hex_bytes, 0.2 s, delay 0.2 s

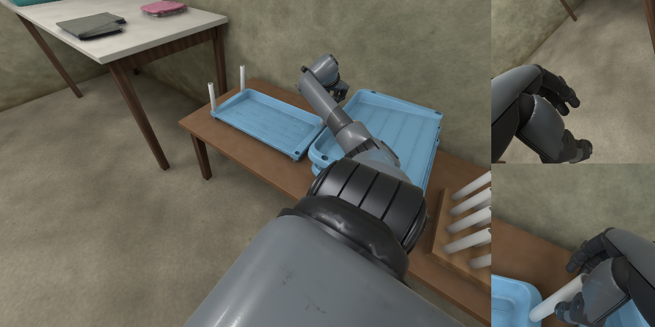R 352 464 721, 11 99 7, 84 -13 52, 42, tips 17 18 123, 26 76 125, 6 76 124, -13 40 66. L -598 302 143, 0 100 0, 65 -1 -76, 46, tips 17 -16 123, 26 -78 124, 6 -78 124, -15 -79 121. Base. Head -50 50. Camera 1127, 0 77 64, 100 0 0

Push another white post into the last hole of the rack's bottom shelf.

6B6874651896814867908800800800800800800800800800800800800800800800800800800859800800800800800800800800800800800800801800803800800
